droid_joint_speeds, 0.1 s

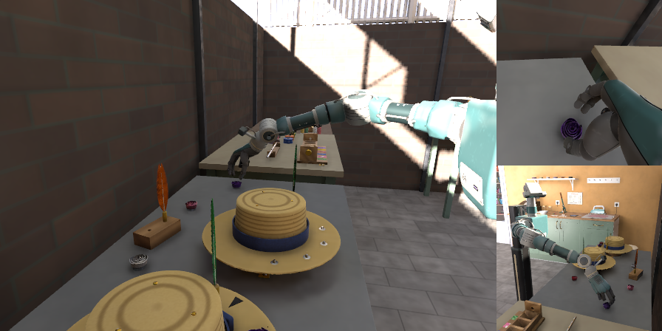R joints 96 39 -120 52 -94 37 -114, 774 -335 58, 18 25 -95, 82 -58 0, 48, tips 15 16 124, 23 79 125, 6 78 125, -10 40 66, -21 39 59. Torso joints 610. Base. Camera 361 758 433, 30 -91 -28, -95 -32 0

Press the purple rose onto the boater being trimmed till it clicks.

[-0.13, -0.06, 0.01, -0.10, -0.02, -0.09, 0.02, 0.52, 0.003, -0.052, 0.000, 0.000, 0.020, 0.000, 0.000, 0.020, 0.010, 0.000, -0.002, 0.017, -0.009, 0.000, 0.017, 0.000, 0.000, 0.000, 0.00]
